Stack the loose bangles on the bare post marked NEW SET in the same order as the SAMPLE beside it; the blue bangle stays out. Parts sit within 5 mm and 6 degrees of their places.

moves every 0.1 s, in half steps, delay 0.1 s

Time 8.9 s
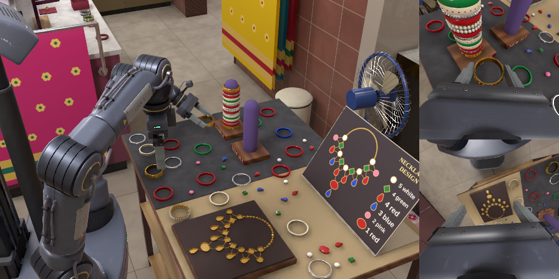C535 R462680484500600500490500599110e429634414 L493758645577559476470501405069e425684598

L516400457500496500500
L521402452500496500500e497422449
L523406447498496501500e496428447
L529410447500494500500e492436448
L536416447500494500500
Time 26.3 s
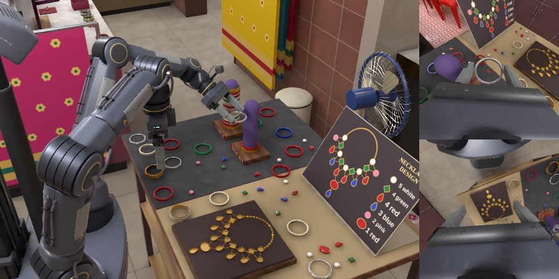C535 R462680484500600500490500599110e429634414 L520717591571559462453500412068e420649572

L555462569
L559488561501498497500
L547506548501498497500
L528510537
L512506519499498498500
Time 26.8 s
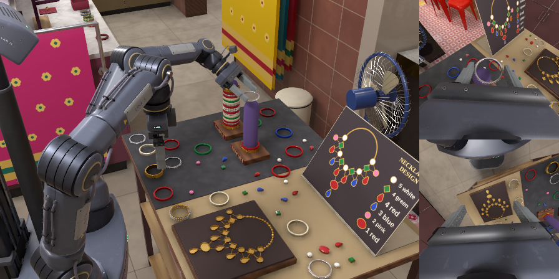C535 R463681484500600500490500599110e429634414 L533710608572559464456500410068e433660578

hold
hold
hold
hold
L497498499
hold
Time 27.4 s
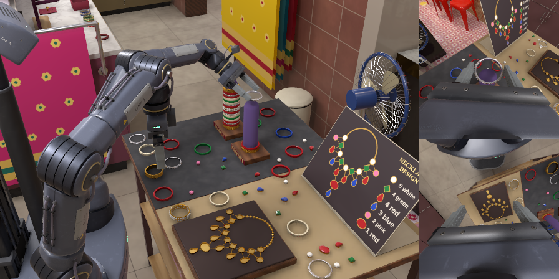C535 R462680484500600500490500599110e429634414 L535711611573558464456500410068e435663580

hold
hold
L496516499
L494536500
L493546498
L497546497502500499500
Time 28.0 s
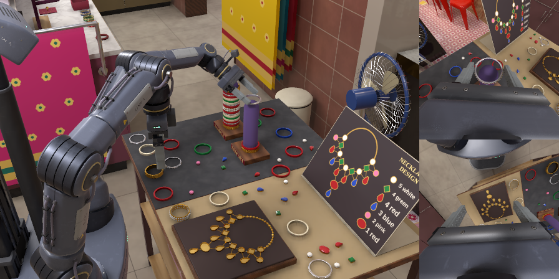C535 R462680484500600500490500599110e429634414 L534717612573559464456500410068e435664580

L497548497
L497556499
L497572499
L499586498
L499600496
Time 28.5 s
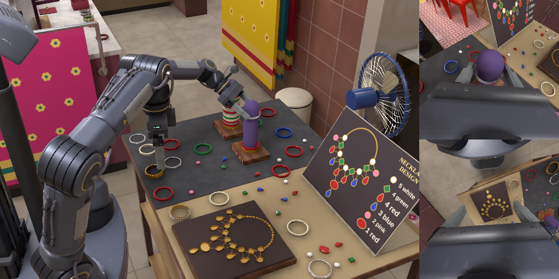C535 R462680484500600500490500599110e429634414 L534733611573559465456500410068e436669583

L497604499
L497596499
L497582497
L497562497
L497542499500500500519
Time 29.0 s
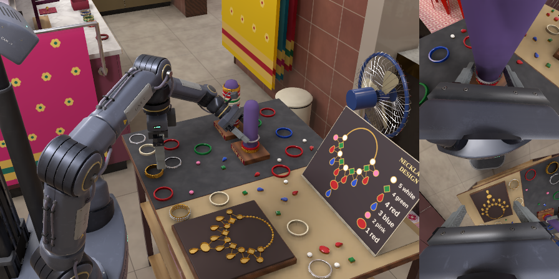C535 R462680484500600500490500599110e429634414 L534759611573559465456500410068e440682589

L499520498
hold
hold
hold
hold
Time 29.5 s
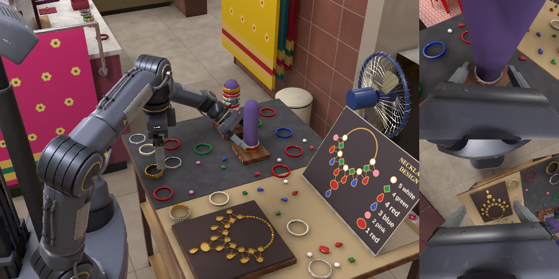C535 R462680484500600500490500599110e429634414 L534763611573559465456500410087e441685590

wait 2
L479482507
L459468517
L439458525
L423456528
L408468527
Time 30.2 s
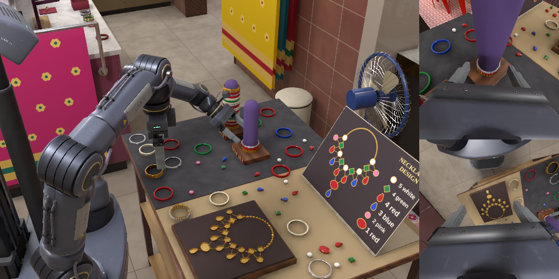C535 R462680484500600500490500599110e429634414 L524757616573559465456500410087e435680591

L398486521499500503500
L393498519
L391502519500500500500
L390502518
L390502518
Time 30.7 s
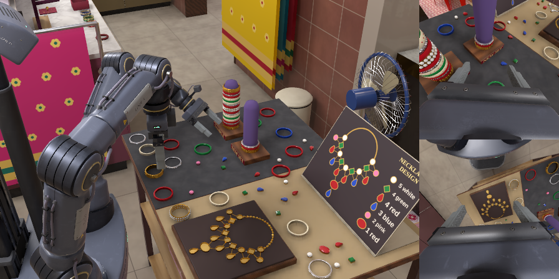C535 R462680484500600500490500599110e429634414 L497755622573559465457500410087e421671593

L390504518
L390504518
L392504517
L397506518
L400514516
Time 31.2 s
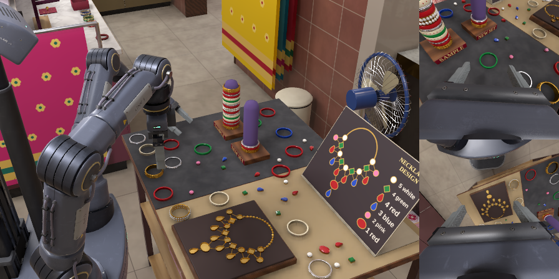C535 R462680484500600500490500599110e429634414 L468756628573559465457500410087e408667594

L414520512
L439528506
L469532501
L489520497
hold
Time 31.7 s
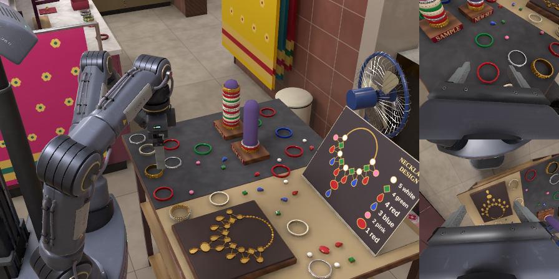C535 R462680484500600500490500599110e429634414 L451763630573559465457500410087e401671597

hold
hold
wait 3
L510522493
L520546490
L522556489
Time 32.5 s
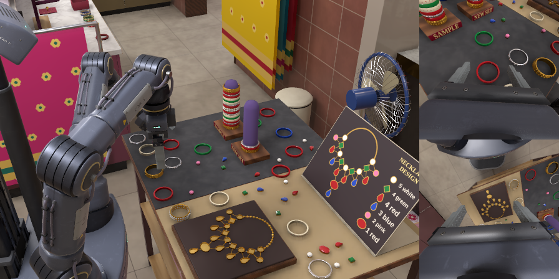C535 R462680484500600500490500599110e429634414 L453767629573559465457500410087e402672598

L514548491500500500479
L506530494
L501512497
hold
L497500499
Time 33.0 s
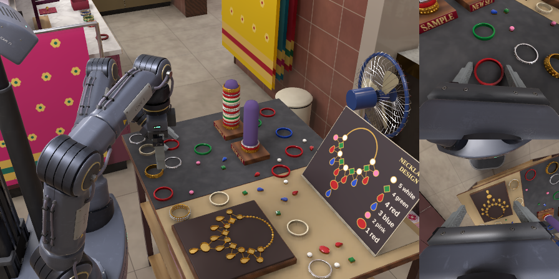C535 R462680484500600500490500599110e429634414 L456776628573559465456500410069e404679601

hold
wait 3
L499496498
L499490498
L499470498
L499446496
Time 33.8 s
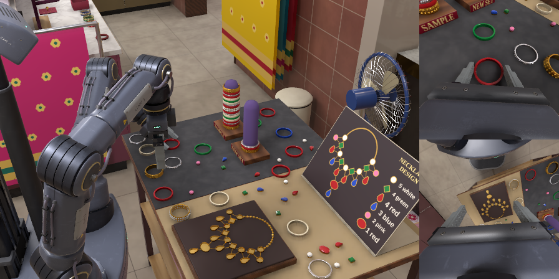C535 R462680484500600500490500599110e429634414 L456775628573559464456499410068e404679601

L509422495
L519404494
L533396492
L543400489
L554404485
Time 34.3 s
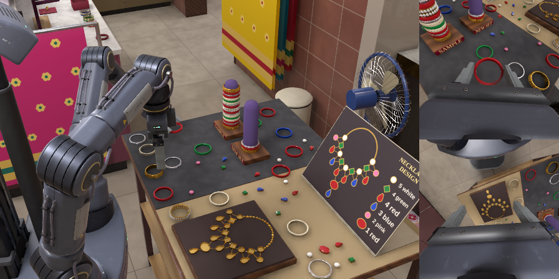C535 R462680484500600500490500599110e429634414 L461752627573559465457500410068e404665593

L562408483
L568412483
L570418482
L578420482
L580428481
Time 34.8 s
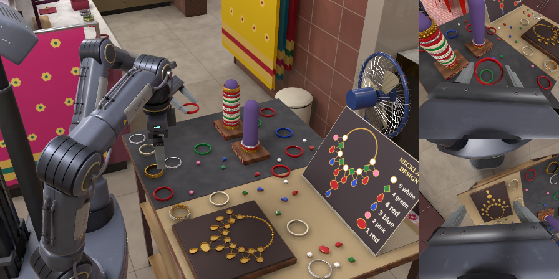C535 R462680484500600500490500599110e429634414 L479728623572559465456499410068e407654583

L584434480
L590440478
L593446477
L597454476
L602464477
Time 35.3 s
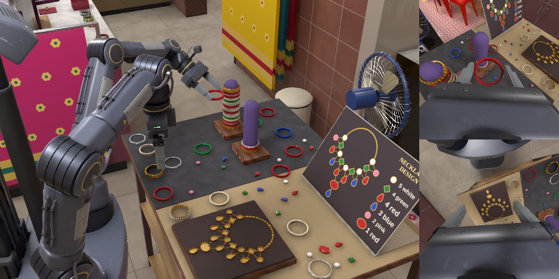C535 R462680484500600500490500599110e429634414 L504712618572559464456499410068e414653580

L602476477
L599490475
L590502478
L568508483
L545510488
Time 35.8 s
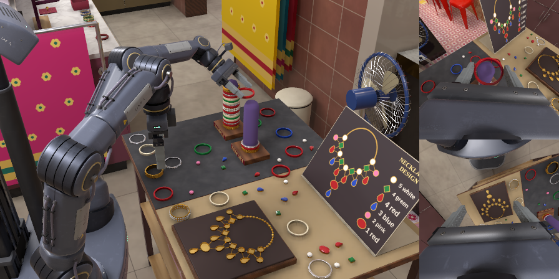C535 R462680484500600500490500599110e429634414 L531710612572559464456499410068e430661581

L521506493
hold
hold
hold
L499498496
hold
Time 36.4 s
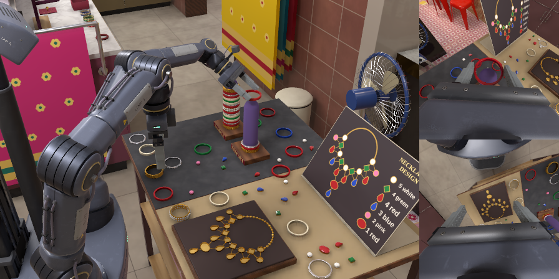C535 R462680484500600500490500599110e429634414 L535711611573559465456500410068e434664581

hold
hold
L496516499
L495534497502500499500
L497544497
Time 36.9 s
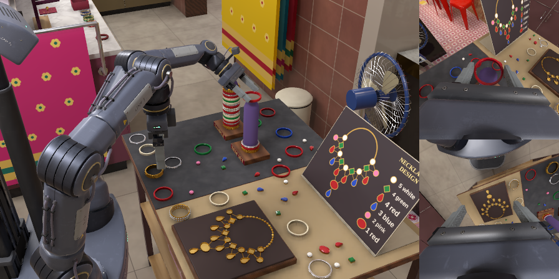C535 R462680484500600500490500599110e429634414 L535714611573559465456500410068e434664581

L499544496
L497548499e500518515
L497554499e501522516
L497568499
L499582498
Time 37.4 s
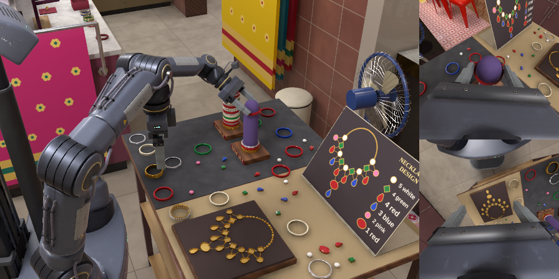C535 R462680484500600500490500599110e429634414 L535728611573559465456500410068e434668584

L497596497
L497600497
L497592499
L499582498
L499562498
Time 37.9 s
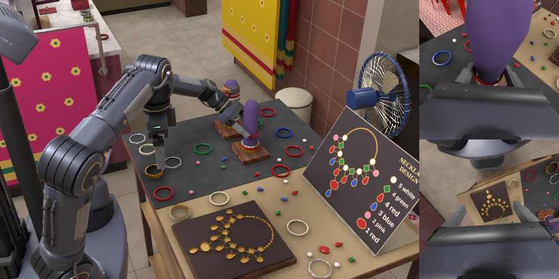C535 R462680484500600500490500599110e429634414 L535754611573559465456500410068e437679589

L497540499500500500519
L497518497
hold
hold
hold
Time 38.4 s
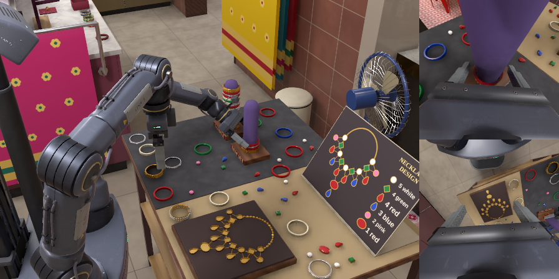C535 R462680484500600500490500599110e429634414 L535762611573559465456500410087e439685592

hold
L482482508
L459468515
L436456516500502500500
L424456505500506500500
L416470474500510500500
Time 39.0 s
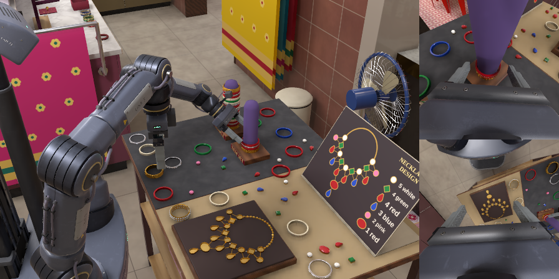C535 R462680484500600500490500599110e429634414 L527756614572559464456500410087e433679592

L416488438500516500500
L427500414500524500500
L435506401500530500500
L446508395500534500500
L456506392500536500500
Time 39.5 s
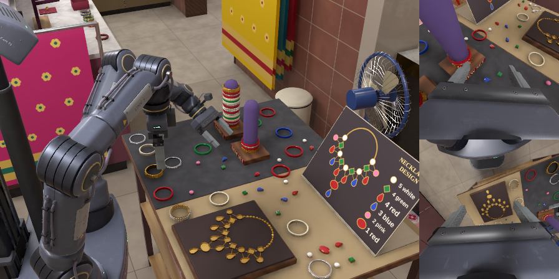C535 R462680484500600500490500599110e429634414 L507753598566559453441501419087e421667590

L465506387498538501500
L472508383498538501500
L481508385500534500500
L490510386500530500500
L499516396500522500500
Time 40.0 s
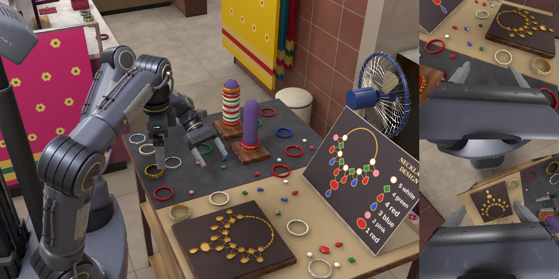C535 R462680484500600500490500599110e429634414 L498756569547559434419500442087e422663586

L506522410500516500500e525514500
L506526433500512500500
L506528460500506500500
L502516480
L500504492500502500500
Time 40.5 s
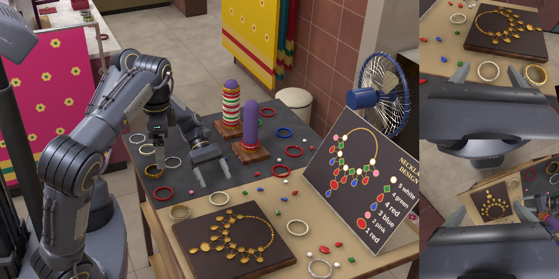C535 R462680484500600500490500599110e429634414 L499762548537559428411500454087e429666586

hold
hold
hold
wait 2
L503522489
L507546481
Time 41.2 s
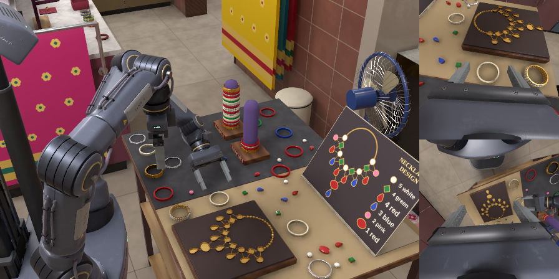C535 R462680484500600500490500599110e429634414 L500764547537559428411501455087e430667586

L509554481
L506548486501500502479
L501530491
L499514496
hold
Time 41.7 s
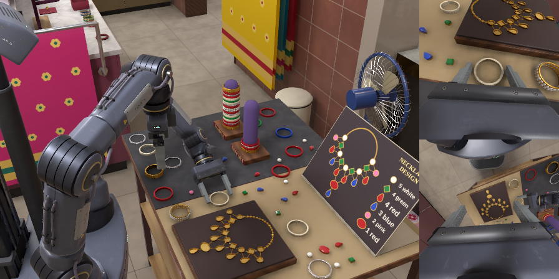C535 R462680484500600500490500599110e429634414 L501775543536559428411499455070e436676589

hold
hold
L499500498502498499497
hold
L499500498499500498500
L497498499
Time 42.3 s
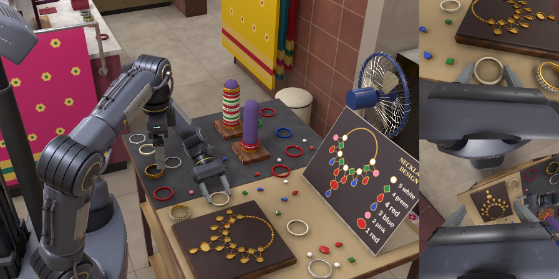C535 R462680484500600500490500599110e429634414 L501775543537559428411500455068e436676589

L497494499
L499474498
L500448500
L502424506502496499500
L506410513500492500500
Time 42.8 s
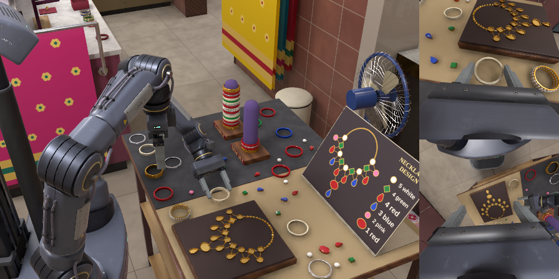C535 R462680484500600500490500599110e429634414 L502768544537559428411500454068e434672588

L511406522500490500500
L516402533500488500500
L520404544500484500500
L524408549500482500500
L527414554500478500500
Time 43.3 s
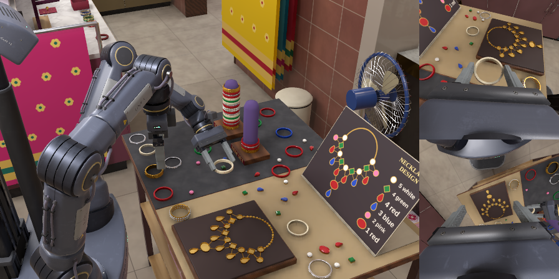C535 R462680484500600500490500599110e429634414 L506743553545559433417500444068e424656579

L529416558500476500500
L532420563499474498500
L534426569499472498500
L536430575500472500500
L536438577500474500500
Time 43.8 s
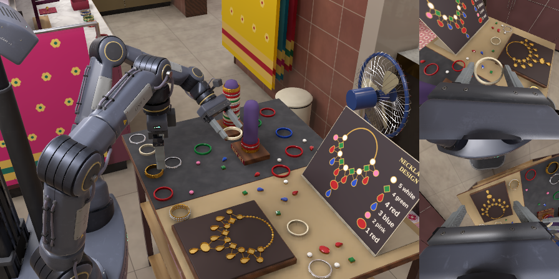C535 R462680484500600500490500599110e429634414 L515722571560559446433500426068e418649574

L540444582500474500500
L541452586500476500500
L542464587501482497500
L545474591501484497500
L541492586500486500500
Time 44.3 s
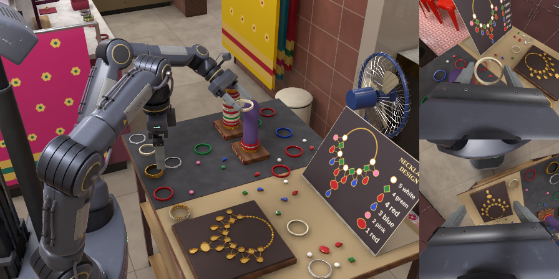C535 R462680484500600500490500599110e429634414 L527709594570559459450500413068e422652575

L536502575500490500500
L527510561502492499500
L519510540501494497500
L508506518
hold
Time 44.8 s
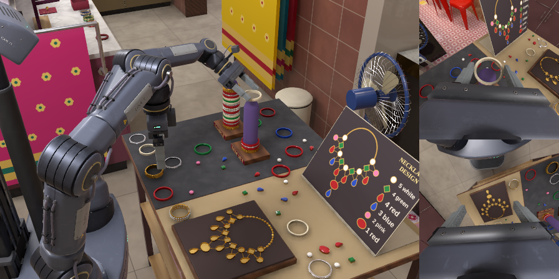C535 R462680484500600500490500599110e429634414 L535711611573559465457500410068e432663581

hold
hold
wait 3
L497516497
L497534497
L497544497
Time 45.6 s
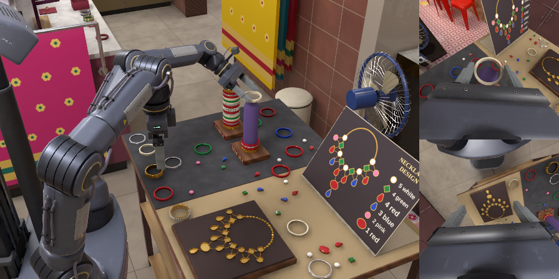C535 R462680484500600500490500599110e429634414 L535714611573559465457500410068e433664582

L497542499
L497544497
L499548496
L499564496e503528518
L497580499
